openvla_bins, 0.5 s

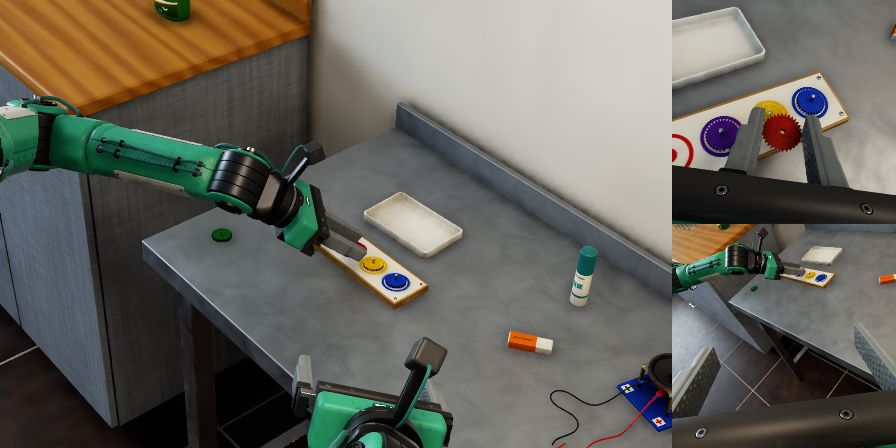R 28 148 1055, -6 -27 96, 97 21 12, 110. L 27 29 1651, 78 42 47, 14 61 -78, 31. Camera 1093, 3 -79 -61

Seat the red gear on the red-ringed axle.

128 128 128 128 128 128 255 101 95 185 129 105 111 51
